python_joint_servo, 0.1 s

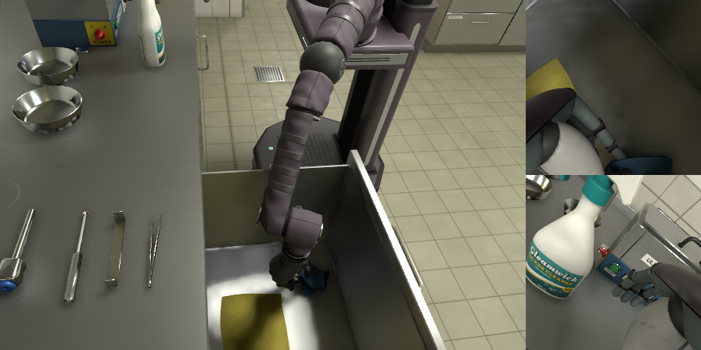R joints -84 53 -52 105 -1 24 45, 555 105 1001, 0 0 -100, 100 0 0, 114, tips 15 -24 137, 21 109 141, 4 109 141, -13 110 136, -28 111 118. L joints 56 79 -19 41 17 42 -68, 285 738 535, -54 -1 -84, -84 -1 54, 1, tips 14 -24 140, 15 -43 141, 7 -38 66, -9 -37 58, -23 -35 52. Torso joints 513. Camera 512 1206 1444, -14 -67 -73, -99 14 7
right.servo_j([-1.462, 0.922, -0.915, 1.825, -0.020, 0.411, 0.777])
right.gripper.move(0.114)
right.move_thumb(0.015, -0.024, 0.137)
right.move_index(0.021, 0.109, 0.141)
right.move_middle(0.004, 0.109, 0.141)
right.move_ring(-0.013, 0.110, 0.136)
right.move_little(-0.028, 0.111, 0.118)
left.servo_j([0.972, 1.372, -0.338, 0.724, 0.303, 0.735, -1.183])
left.gripper.move(0.001)
left.move_thumb(0.014, -0.024, 0.140)
left.move_index(0.015, -0.043, 0.141)
left.move_middle(0.007, -0.038, 0.066)
left.move_ring(-0.009, -0.037, 0.058)
left.move_little(-0.023, -0.035, 0.052)
torso.move(0.513)

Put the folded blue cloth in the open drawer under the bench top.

left.servo_j([0.978, 1.437, -0.330, 0.621, 0.279, 0.763, -1.145])
left.gripper.move(0.000)
left.move_thumb(0.016, -0.039, 0.137)
left.move_index(0.018, -0.030, 0.135)
left.move_middle(0.007, -0.037, 0.066)
left.move_ring(-0.009, -0.036, 0.058)
left.move_little(-0.024, -0.035, 0.052)
